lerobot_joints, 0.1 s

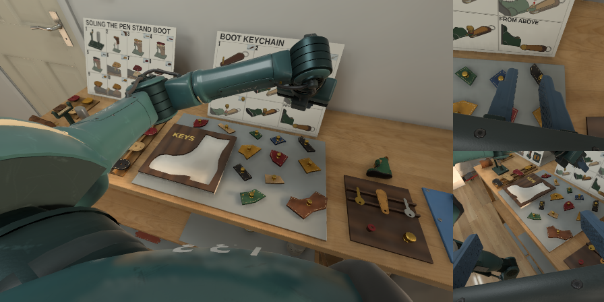R joints 71 108 -54 126 -15 63 -68, 300 -248 373, 20 91 -36, 98 -20 3, 110. L joints 71 28 -65 100 -142 92 65, 590 117 200, 65 6 -76, 10 -99 1, 25. Torso joints 396. Base. Head 32 47. Camera 97 42 504, 58 36 -73, 53 -85 0
{"right_j1.pos": 70.7, "right_j2.pos": 107.9, "right_j3.pos": -54.2, "right_j4.pos": 126.5, "right_j5.pos": -14.9, "right_j6.pos": 63.2, "right_j7.pos": -67.5, "right_grip.pos": 100, "left_j1.pos": 71.4, "left_j2.pos": 28.1, "left_j3.pos": -65.2, "left_j4.pos": 99.8, "left_j5.pos": -142.4, "left_j6.pos": 91.8, "left_j7.pos": 65.0, "left_grip.pos": 23, "t1.pos": 396.3, "forward.pos": 0.0, "left.pos": 0.0, "turn_left.pos": 0.0, "pan.pos": 32.1, "tilt.pos": 47.2}

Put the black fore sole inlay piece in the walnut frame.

{"right_j1.pos": 70.8, "right_j2.pos": 107.9, "right_j3.pos": -54.2, "right_j4.pos": 126.5, "right_j5.pos": -14.9, "right_j6.pos": 63.2, "right_j7.pos": -67.5, "right_grip.pos": 100, "left_j1.pos": 68.2, "left_j2.pos": 24.0, "left_j3.pos": -68.6, "left_j4.pos": 94.4, "left_j5.pos": -147.0, "left_j6.pos": 88.7, "left_j7.pos": 67.5, "left_grip.pos": 23, "t1.pos": 396.3, "forward.pos": 0.0, "left.pos": 0.0, "turn_left.pos": 0.0, "pan.pos": 32.1, "tilt.pos": 47.1}
